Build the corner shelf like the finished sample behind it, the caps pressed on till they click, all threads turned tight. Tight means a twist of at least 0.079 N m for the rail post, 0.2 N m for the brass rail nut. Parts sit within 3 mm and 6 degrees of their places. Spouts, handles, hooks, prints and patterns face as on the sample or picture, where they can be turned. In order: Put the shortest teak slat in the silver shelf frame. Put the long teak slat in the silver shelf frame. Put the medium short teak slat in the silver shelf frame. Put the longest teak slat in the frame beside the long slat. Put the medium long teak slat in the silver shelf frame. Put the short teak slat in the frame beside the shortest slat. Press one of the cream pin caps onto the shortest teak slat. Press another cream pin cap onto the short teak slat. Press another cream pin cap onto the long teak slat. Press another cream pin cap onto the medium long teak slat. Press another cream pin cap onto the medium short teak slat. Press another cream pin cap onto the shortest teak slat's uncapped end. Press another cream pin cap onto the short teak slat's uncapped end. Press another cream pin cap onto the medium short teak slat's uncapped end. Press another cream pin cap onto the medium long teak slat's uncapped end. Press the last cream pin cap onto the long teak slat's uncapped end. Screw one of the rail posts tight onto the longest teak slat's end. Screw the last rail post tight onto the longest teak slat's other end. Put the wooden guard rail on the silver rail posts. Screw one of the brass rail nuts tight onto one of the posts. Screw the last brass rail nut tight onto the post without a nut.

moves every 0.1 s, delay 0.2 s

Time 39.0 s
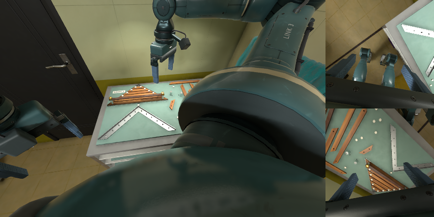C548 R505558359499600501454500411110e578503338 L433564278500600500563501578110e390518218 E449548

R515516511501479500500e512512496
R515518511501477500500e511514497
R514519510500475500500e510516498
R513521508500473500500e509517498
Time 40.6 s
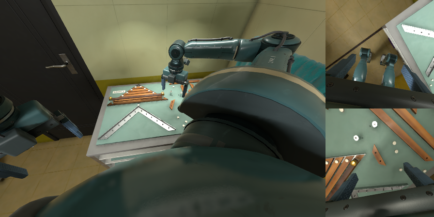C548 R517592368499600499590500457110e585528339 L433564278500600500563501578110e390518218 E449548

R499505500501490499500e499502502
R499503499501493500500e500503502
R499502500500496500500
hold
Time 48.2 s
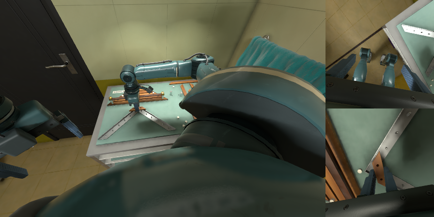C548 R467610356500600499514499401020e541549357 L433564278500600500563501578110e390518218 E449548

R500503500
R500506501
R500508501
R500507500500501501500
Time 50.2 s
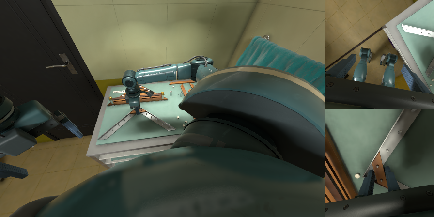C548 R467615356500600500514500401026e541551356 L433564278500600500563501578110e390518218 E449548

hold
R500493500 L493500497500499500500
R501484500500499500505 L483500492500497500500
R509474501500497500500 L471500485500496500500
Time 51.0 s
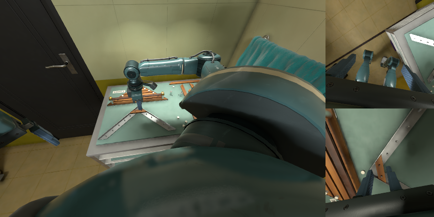C548 R476603356499600500524500403031e550545356 L416564268500600500555500584110e386521201 E449548

R548499503500476500500 L462499465500492501500e501502455
R548500502500474500500 L464499463500492501500e504501454
R548500502500472499500 L467499461500493500500
R548501503500470499500 L470501458500493500500
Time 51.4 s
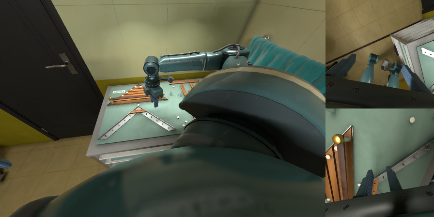C548 R497601357499600499556500417031e571537349 L400563253500600500545500589110e386523180 E449548

R547500503500470500500 L473501457499492500500
R548500502500470500500 L476500455499492501500
R548500502500470499500e531480469 L478499453500493501500
R549500503500471499500e527482468 L482499451500493500500
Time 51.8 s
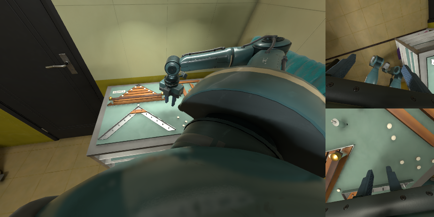C548 R518602358499600499587501450031e587527337 L387564233500600500534500594110e391526161 E449548

R548500503500472500500e525482466 L485500451500492500500
R548500503500474500500 L489500450500492500500
R547500502500476499500 L492500450499492500500
R544500502500480499500 L496500453499493500500
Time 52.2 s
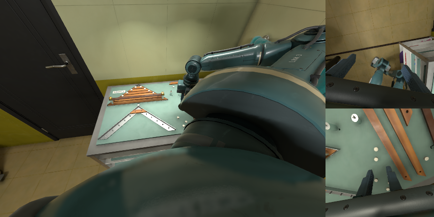C548 R539602359499600499599501490031e598519322 L381564211500600500523500597110e403529142 E449548

R539500502500484500500 L499500458500494501500
R528500502500490500500 L500500469500495501500
R517500501500494499500 L500500481499497500500
R507500501 L500500492
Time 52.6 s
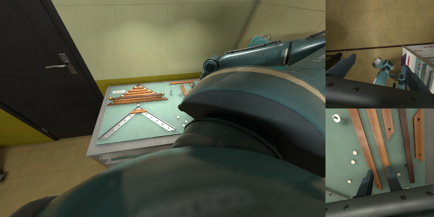C548 R556602359498600500599502514031e603514312 L380563192499600501513500599110e415531130 E449548

hold
R500500500
hold
hold
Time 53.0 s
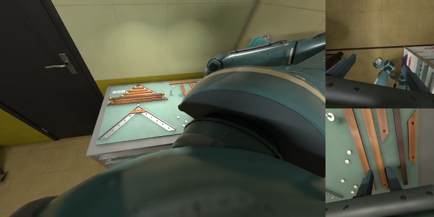C548 R558602360499600499599501516031e603513311 L380563190499600499513501599110e416532129 E449548

R499503504
R498506508
R497512515e496510514
R497517520e494513519
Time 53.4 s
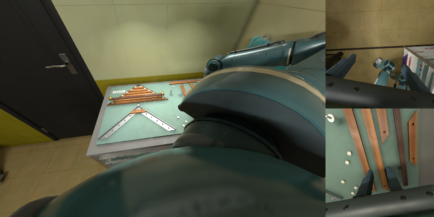C548 R557603361499600499599501516031e602514313 L380563190499600499513501599110e416532129 E449548

R496520519
R497521514
R499519508
R500515503500500501500
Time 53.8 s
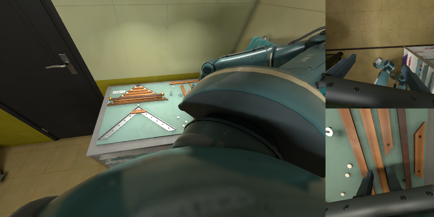C548 R556612369499600499599501516031e599520321 L380564190499600499513501599110e416532129 E449548

R500511500
R500506500
R500503500
hold
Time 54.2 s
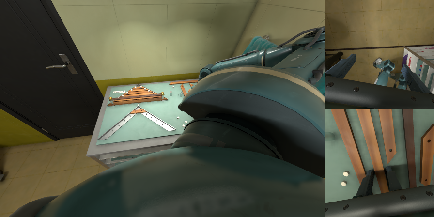C548 R556617370498600499599502516031e598521324 L380564190499600499513501599110e416532129 E449548

hold
R500499500500500500469
hold
R500500500
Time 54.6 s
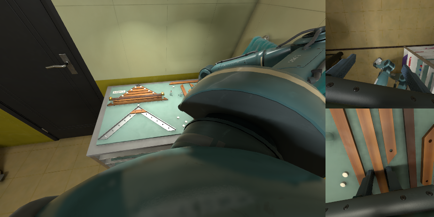C548 R556617370498600499599502516028e598521324 L380564190499600499513501599110e416532129 E449548

hold
hold
hold
R500493500
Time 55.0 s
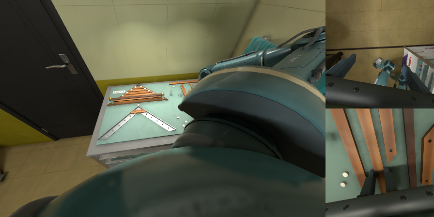C548 R556617370498600499599502516020e598521324 L380564190499600499513501599110e416532129 E449548

R500483500
R499468499
R495458498500501500500
R483461491500506500500e505497490
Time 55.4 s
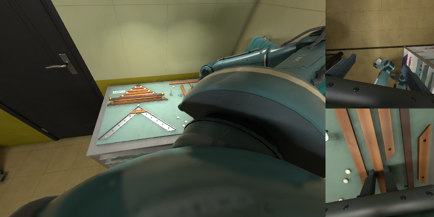C548 R556609370498600499599502516020e599519321 L380564190499600499513501599110e416532129 E449548

R470470485500511500500e500501499
R460482481500517500500e494503510
R455493478499522500500e491508518
R453499477499525500500
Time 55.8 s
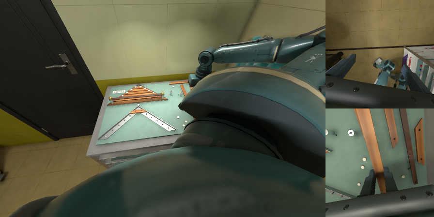C548 R544595364499600500600501500020e600518320 L380564190499600499513501599110e416532129 E449548

R453500476500527500500
R453500477500529500500
R453500477500531501500
R453500477500532501500
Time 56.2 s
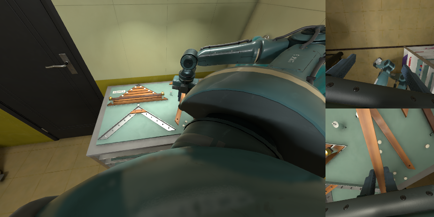C548 R523595354500600499592500460020e592524332 L380564190499600499513501599110e416532129 E449548

R454500477499532500500
R453500477499531500500
R453500478500530501500
R454501477500529501500
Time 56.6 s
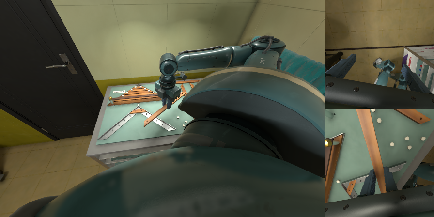C548 R502595344501600499564499423020e576534346 L380564190499600499513501599110e416532129 E449548

R454502477500527500500e447521521
R455508478500523500500
R457515480500519500500
R467525483499513501500
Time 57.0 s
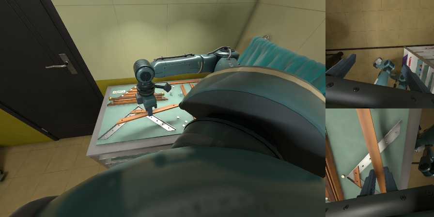C548 R482597334501600500529500404020e553544355 L380564190499600499513501599110e416532129 E449548

R479530489500508501500
R490525495500504501500
R496517498
hold
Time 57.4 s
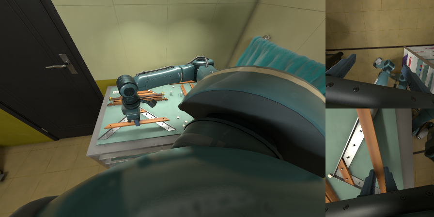C548 R472608329501600500515500401020e541553356 L380564190499600499513501599110e416532129 E449548

R501502500
hold
hold
R500503500
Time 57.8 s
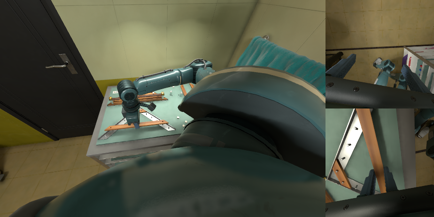C548 R471610329500600500515500401020e541554355 L380564190499600499513501599110e416532129 E449548

R500506500
R500507500
R500507500
hold
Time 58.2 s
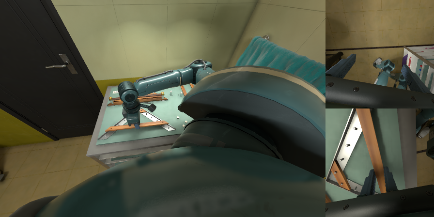C548 R471612329500600500515500401020e541554355 L380564190499600499513501599110e416532129 E449548

R500501500
hold
hold
R500503500
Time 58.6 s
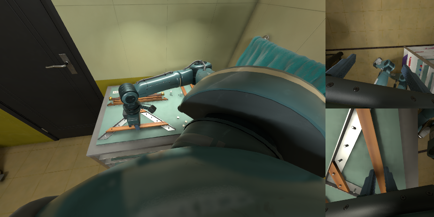C548 R471613329500600500515500401020e541555355 L380564190499600499513501599110e416532129 E449548

R500505500
R500505500
R500504500
hold
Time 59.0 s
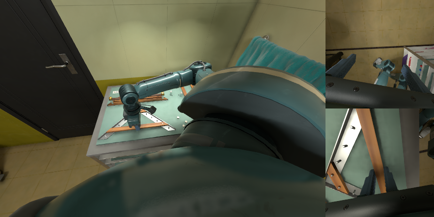C548 R471615329500600500515500401020e541555355 L380564190499600499513501599110e416532129 E449548

hold
hold
R500500500500500500510
R500500500500500500506
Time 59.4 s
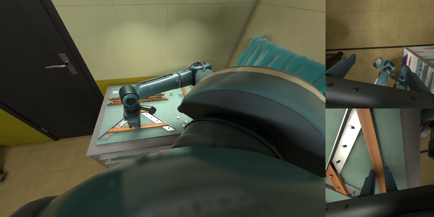C548 R471616329501600500515500401020e541556355 L380564190499600499513501599110e416532129 E449548

hold
hold
hold
hold
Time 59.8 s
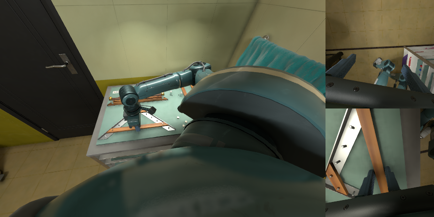C548 R471616329501600500515500401026e541556355 L380564190499600499513501599110e416532129 E449548

R500492500
R501483501500501500500
R510474507500503500500
R521470515500506500500
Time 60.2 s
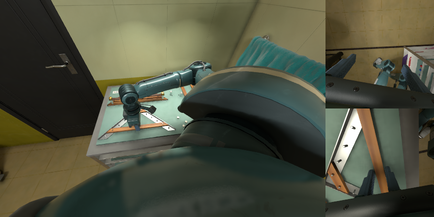C548 R471612329500600500514500401026e541554355 L380564190499600499513501599110e416532129 E449548

R532478522500511500500
R539490527500516500500
R543497530500519499500
R544500530500521499500
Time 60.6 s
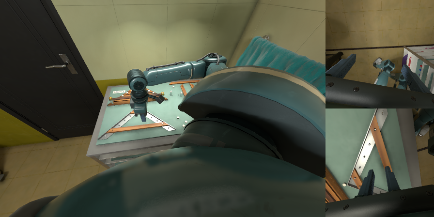C548 R485603338500600500498500400026e557546354 L380564190499600499513501599110e416532129 E449548

R543500530499523500500
R543500530500525500500
R543500530500526500500
R543500530500526500500
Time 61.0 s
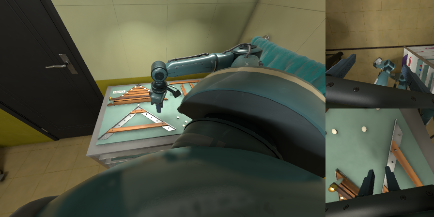C548 R504602351500600499463499407026e577535346 L380564190499600499513501599110e416532129 E449548

R543500530500527499500e526483479
R544500531500527499500
R543500531500526500500
R544501529500525500500
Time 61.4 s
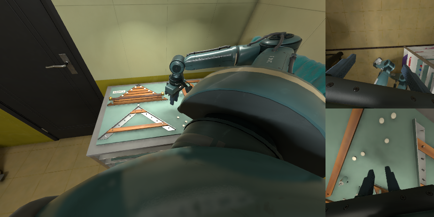C548 R523602365499600499428499430026e588526336 L380564190499600499513501599110e416532129 E449548

R543500530500524500500
R543500530500523500500
R543500530500521499500
R542501529501519499500
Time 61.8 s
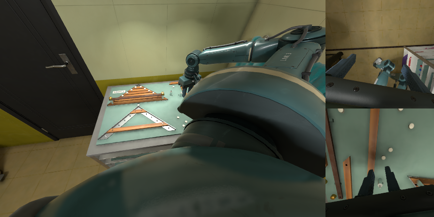C548 R542602378498600499408498462026e593521330 L380564190499600499513501599110e416532129 E449548

R538506526501515500500
R531512522500510500500
R518514514500505500500
R507513505500502499500
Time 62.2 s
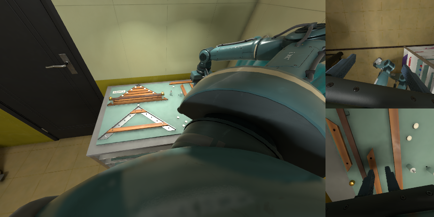C548 R559605389498600499401498485026e593521330 L380564190499600499513501599110e416532129 E449548

R502507501
hold
hold
hold
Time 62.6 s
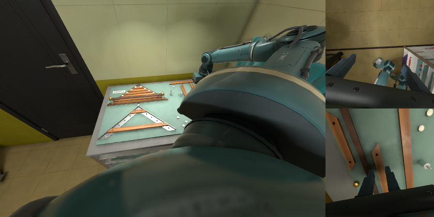C548 R561608391499600499401499487026e592522331 L380564190499600499513501599110e416532129 E449548

hold
R499504504
R499509507
R499515506
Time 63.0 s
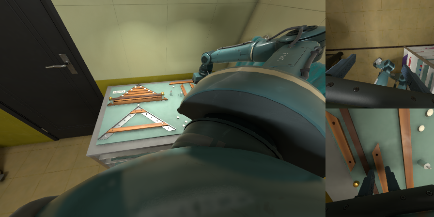C548 R561609392499600500401499487026e592523332 L380564190499600499513501599110e416532129 E449548

R500517503
R499514501
R500509501
R500504500
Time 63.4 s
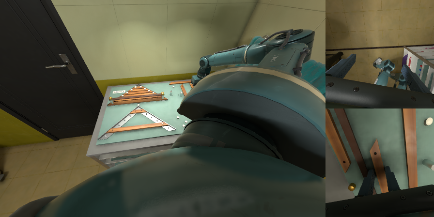C548 R561616393499600499401499487026e589525335 L380564190499600499513501599110e416532129 E449548

hold
hold
R500500500501500500474
hold
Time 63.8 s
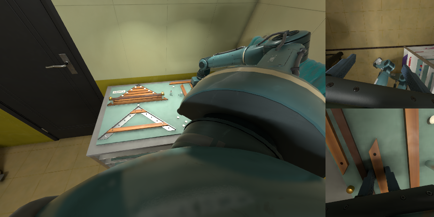C548 R561617393499600500401499487026e589525335 L380564190499600499513501599110e416532129 E449548

hold
hold
hold
hold
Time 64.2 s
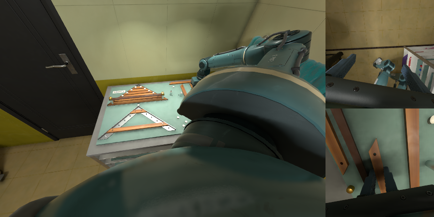C548 R561617393499600500401499487020e589525335 L380564190499600499513501599110e416532129 E449548

R500492500
R500481500
R499467499e508495491
R495457497499499500500e509494489
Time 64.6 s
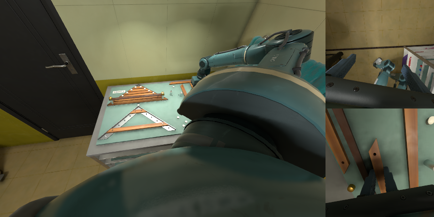C548 R561613393499600500401499486020e590524334 L380564190499600499513501599110e416532129 E449548

R482460489499494500500e508493489
R468471481500488500500e505496493
R459484476500483500500
R456494474500479500500
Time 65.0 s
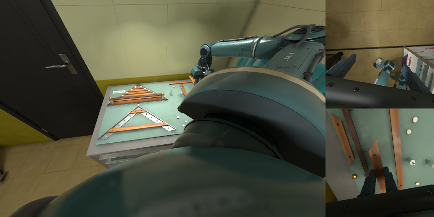C548 R553596388499600500403499477020e594521329 L380564190499600499513501599110e416532129 E449548

R454499473500475500500
R454500472499473501500
R453500472499472501500
R454500473500471500500
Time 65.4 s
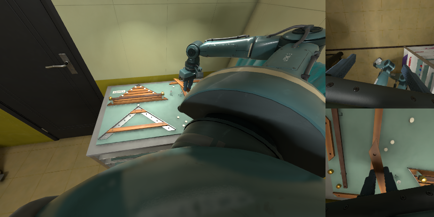C548 R533595376499600500418499443020e591523333 L380563190499600499513501599110e416532129 E449548

R454500473500470500500
R454500473500470500500
R454500473500471500500
R454500472500471501500
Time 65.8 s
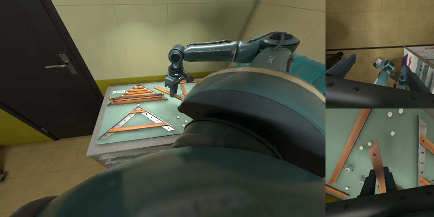C548 R512595364500600500452500412020e582530342 L380563190499600499513501599110e416532129 E449548

R454501472499473501500
R455503473499475500500e460521520
R455508474500478500500e456519518
R458515475500482501500
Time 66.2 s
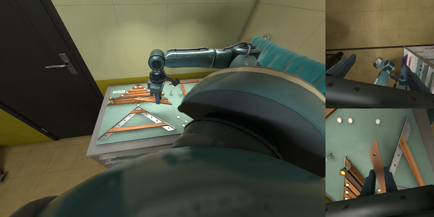C548 R492595352500600499492499400020e567540351 L380563190499600499513501599110e416531129 E449548

R467524480500487501500
R478530487500492500500
R489526493
R496518498500499501500
